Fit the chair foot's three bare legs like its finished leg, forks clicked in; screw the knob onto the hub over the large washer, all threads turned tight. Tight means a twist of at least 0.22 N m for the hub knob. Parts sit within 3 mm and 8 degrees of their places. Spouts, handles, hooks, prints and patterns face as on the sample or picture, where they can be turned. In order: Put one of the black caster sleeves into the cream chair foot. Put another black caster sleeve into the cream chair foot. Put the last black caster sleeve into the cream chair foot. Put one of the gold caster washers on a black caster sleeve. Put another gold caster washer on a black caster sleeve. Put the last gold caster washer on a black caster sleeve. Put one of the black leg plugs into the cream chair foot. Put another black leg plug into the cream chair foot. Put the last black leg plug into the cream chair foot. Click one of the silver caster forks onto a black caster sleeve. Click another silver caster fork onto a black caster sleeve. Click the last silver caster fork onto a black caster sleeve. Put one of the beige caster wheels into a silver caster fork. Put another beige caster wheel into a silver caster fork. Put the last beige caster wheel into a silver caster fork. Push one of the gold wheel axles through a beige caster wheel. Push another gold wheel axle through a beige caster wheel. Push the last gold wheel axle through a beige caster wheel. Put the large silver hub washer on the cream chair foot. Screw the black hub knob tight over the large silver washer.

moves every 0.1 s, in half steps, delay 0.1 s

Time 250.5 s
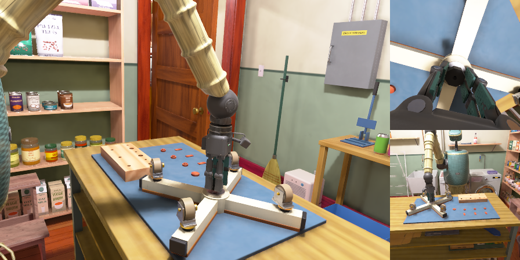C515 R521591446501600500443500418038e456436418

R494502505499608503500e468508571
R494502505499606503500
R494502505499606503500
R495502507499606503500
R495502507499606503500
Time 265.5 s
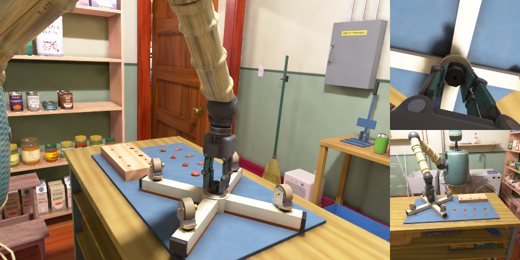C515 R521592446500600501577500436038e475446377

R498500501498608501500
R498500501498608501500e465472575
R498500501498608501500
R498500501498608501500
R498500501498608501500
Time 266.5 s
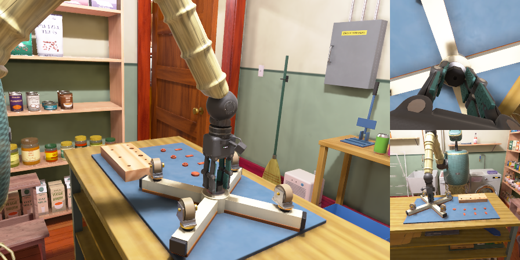C515 R521592446501600500407501463038e456437419

R498500501499606503500
R498500501499608503500e467514574
R498500501497608504500
R498500501497608504500e468522576
R498500501499606503500
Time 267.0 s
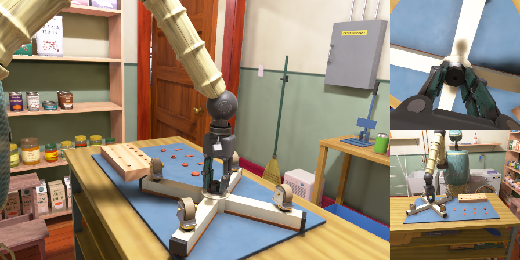C515 R521592446501600500421501561038e446440439

R498500501499606503500
R500500500499600503500
R498500501499562503500
R498500501501522502500
hold
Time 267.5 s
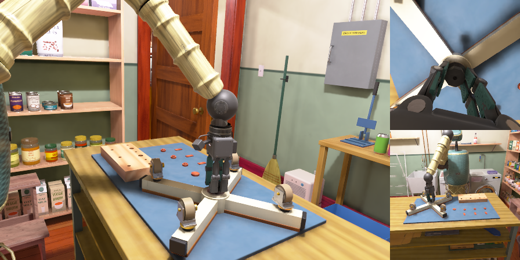C515 R521592446501600500478500597038e440446453

hold
R500500500501498502512
R500500500501494502500
R499500498501486502500
R499500498500474500500
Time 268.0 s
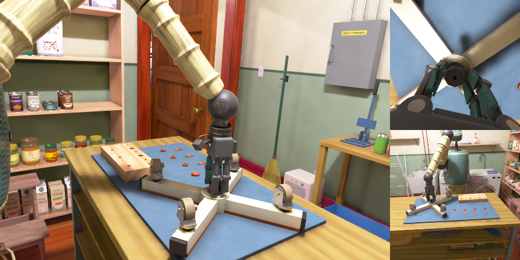C515 R521592446500600500473500596050e441446452

R500498500500442500500
R498498501500410500500
R500498500500394500500e537470422
R500500500501392502500
R500500500503392501500
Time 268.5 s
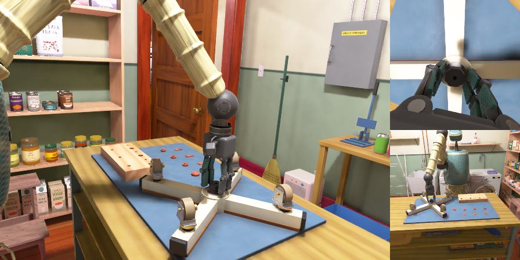C515 R521592446500600499412500547050e448439436

R500500500502392499500
R498498501500392500500
R498498501500392500500
R500500500500394500500e536496422
R500500500500392500500
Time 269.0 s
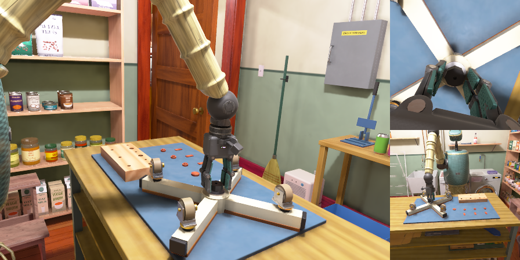C515 R521592446500600499414500448050e457437416

R500498500501392502500
R498498501501394502500
R498500501502394499500
R498500501502392499500e536516422
R500500500500392500500
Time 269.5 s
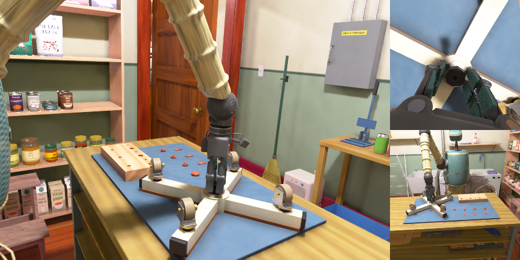C515 R521592446500600500501500400050e467439396

R500500500500394500500
R500500500500394500500e536532420
R498500501500392500500
R500500500500392500500
R500500500500392500500e534542428
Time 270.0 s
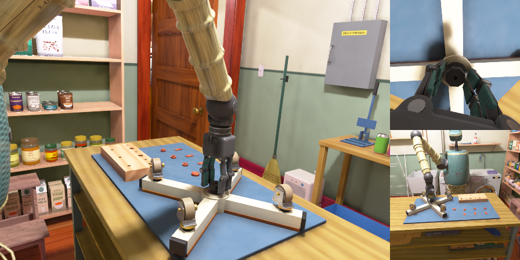C515 R521592446501600500586499450050e476448375

R498500501500394500500
R498500501501394502500
R498500501500394500500e528550439
R500500500500392500500
R500500500500392500500
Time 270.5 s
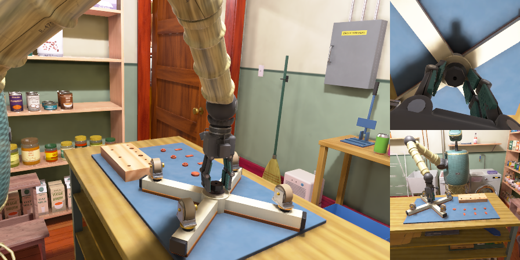C515 R521592447500600500588500548050e484461358

R498500501500392500500e520544459
R498500501500392500500
R500500500500394500500e516542465
R500500500500394500500
R498500501500400500500e512536474
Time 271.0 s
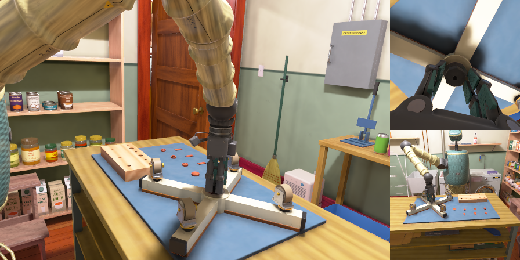C515 R521592446500600500506500600050e489472348

R498500501500436500500
R498498501500476500500
R498498501
hold
R500500500500502500480
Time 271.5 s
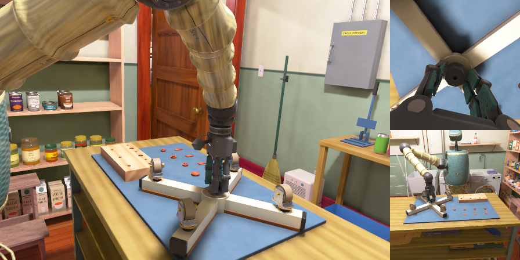C515 R520592447500600500477500597050e490475346

R500500500
R498500501500502500500
R498500501500510500500
R498500501500524500500
R498500501500556500500
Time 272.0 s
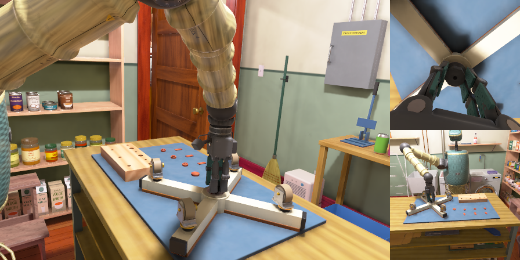C515 R521592447500600500486500599038e489474347

R498500501500588500500e492474520
R498500501500604500500
R498500501500608500500
R498500501500608500500e484460535
R498500501500608500500
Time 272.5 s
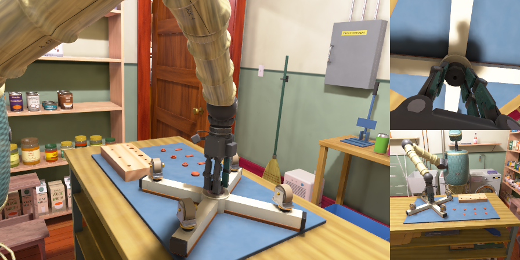C515 R521592446500600500572500570038e486464355

R498500501500608500500
R499500503500608500500e477456549
R499500503500608500500
R499500503500608500500
R499500503500608500500e472456565
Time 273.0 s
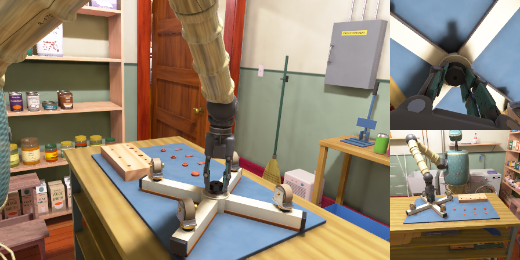C515 R521592446500600500597500474038e479452369

R499500503498608501500
R499500503498608501500e466462572
R499500503498608501500
R499500503498608501500e465470575
R498500501498608501500
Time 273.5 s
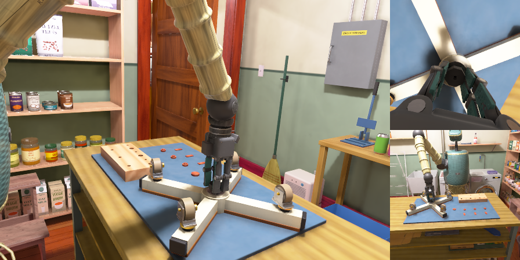C515 R521592446500600500528500404038e470442388

R498500501498608501500
R498500501498608501500e466484577
R500500500498608501500
R500500500498606501500
R500500500498606501500e466496577
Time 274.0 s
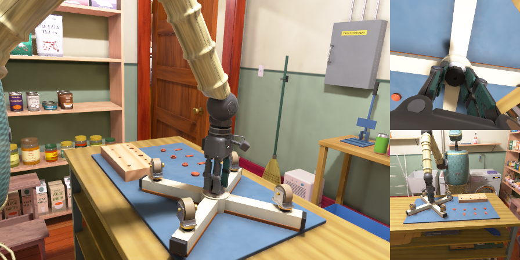C515 R521592446500600501431501427038e461437409

R498500501496608502500
R498500501496608502500e466502577
R498500501496608502500
R500500500497606504500
R499500498499606503500
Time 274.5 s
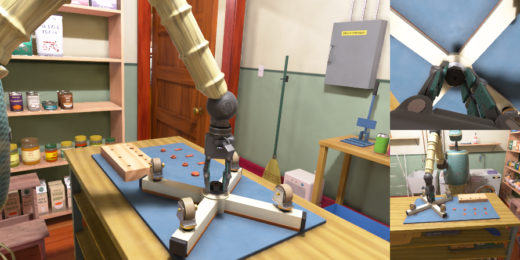C515 R521592446501600500402501521038e451438429

R499500498499608503500
R497500499499608503500e466524577
R498500501497608504500
R498500501499602503500
R498500501499566503500
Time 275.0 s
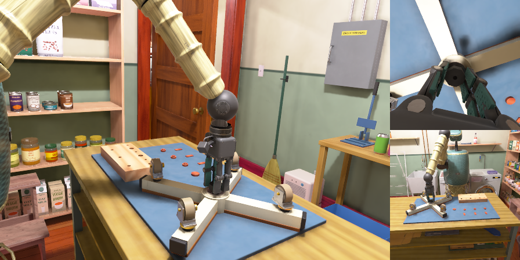C515 R521592446500600500467500594038e442444450

hold
hold
hold
hold
R498500501500498500512
R500500500500496500500
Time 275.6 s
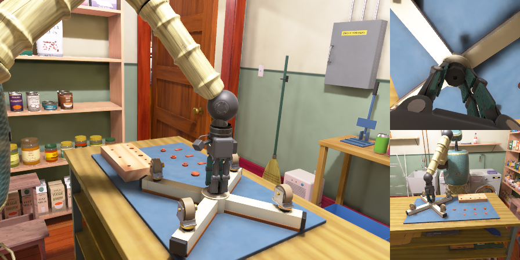C515 R521592446500600500477500597038e441445452

R500500500499488503500
R500500500499476503500e512492479
R499500498500446500500
R497498499502416499500
R500498500502402499500
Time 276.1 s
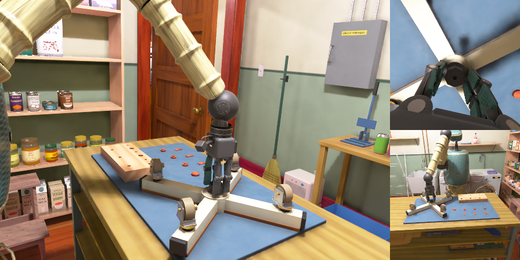C515 R521592446500600500448500586050e445442443

R500500500500400500500
R500500500500402500500
R501498502500402500500e534484428
R498498501500402500500
R498500501502402499500
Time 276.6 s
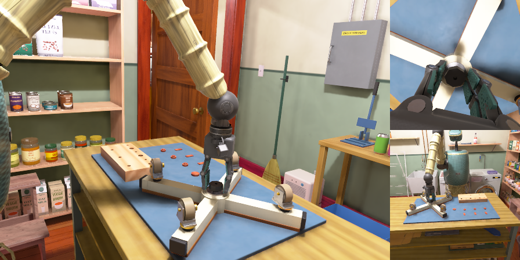C515 R521592446500600499400500508050e453438425

R498500501501402502500
R500498500500402500500
R500498500500402500500
R498500501500410500500e532504433
R500500500500444500500
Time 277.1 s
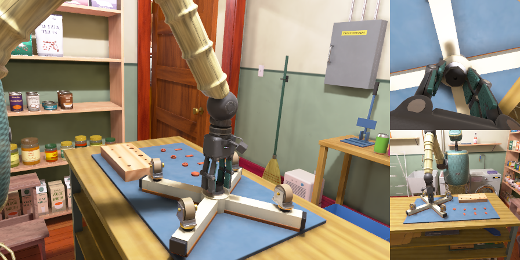C515 R521592446500600499435500424050e461437408

hold
hold
hold
hold
R500500500500502500460
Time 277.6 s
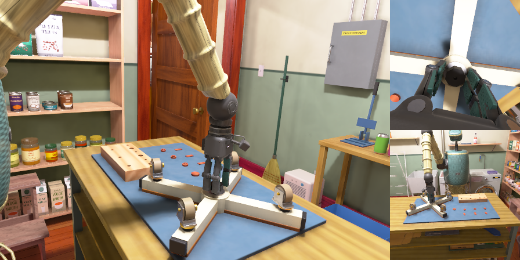C515 R521592446500600499448500415050e462438405

R498500501500504500460
R498500501500510500460
R498500501500524500490
R498500501500552500490
R498500501500576500490
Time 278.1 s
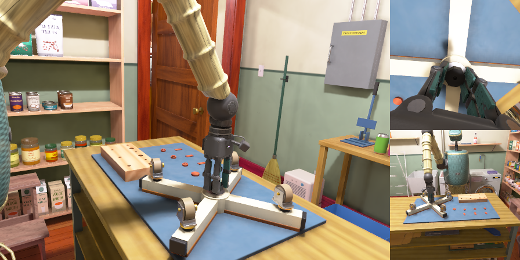C515 R521592446500600499436500423038e460437410

R498500501500588500500
R498500501500588500500
R498500501500570500500
R498500501500550500500
R498500501500542500500e488502526
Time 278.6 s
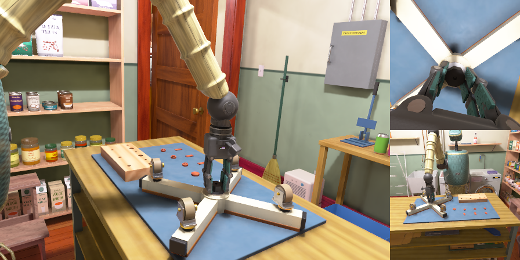C515 R521592446500600500401500486038e454437424

R500500500500540500500
R500500500500530500500
R498500501500494500500
hold
hold
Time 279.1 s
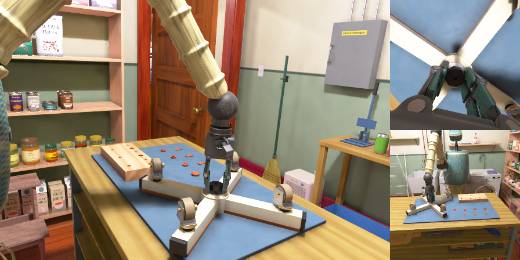C515 R521592446500600500400500504038e453438426

hold
hold
R498500501500506500500
R498500501500514500500
R498500501500514500500
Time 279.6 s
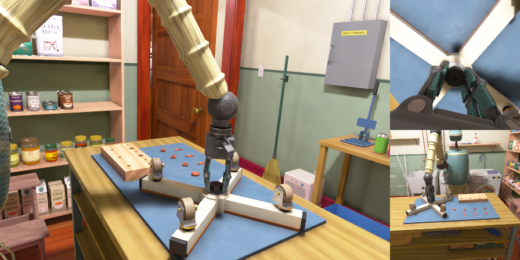C515 R521592446500600500400500506038e453438427

hold
hold
R500500500500500500500
hold
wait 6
R500500500500500500518
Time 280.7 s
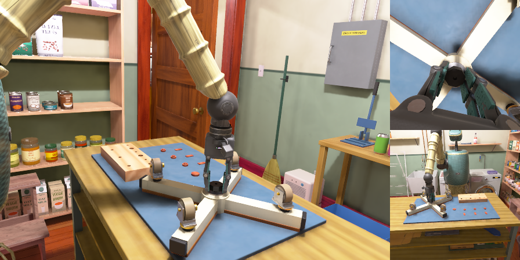C515 R521592446500600500400500509038e452438427

hold
R498500501500500500519
R498498501
R500494500500498500506
R500484500
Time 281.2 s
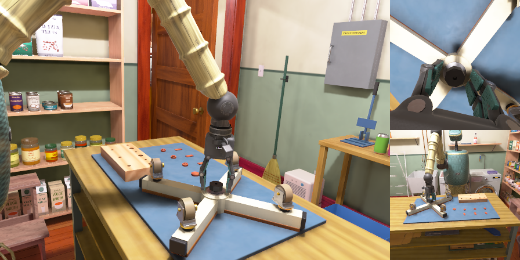C515 R521592446500600500400500509065e452438427

R500472500500500500503
R498450501
R498430501500500500504
R498420501
R500418500
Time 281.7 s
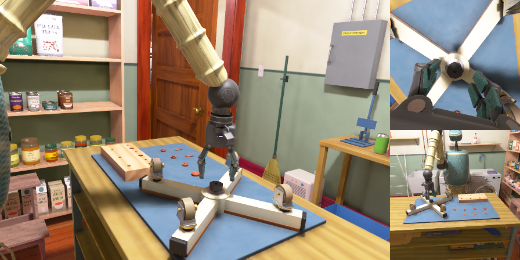C515 R521580446500600500400500509075e443430425

R500422500e458468483
R500426500e463472483
R500444500e471480490
R500464500e482488495
R501484502e492494497
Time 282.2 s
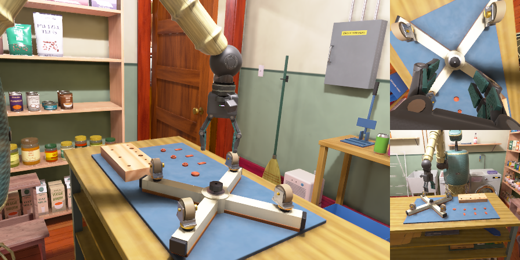C515 R521561446500600500400500509075e434423421

hold
hold
hold
hold
hold
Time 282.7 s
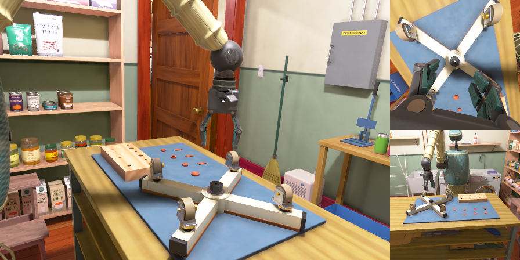C515 R521560446500600500400500509075e434423421

hold
hold
hold
hold
hold
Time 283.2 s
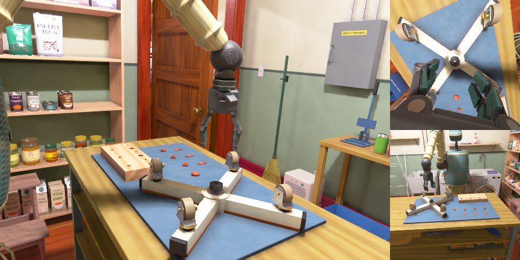C515 R521560446500600500400500509075e434423421

done
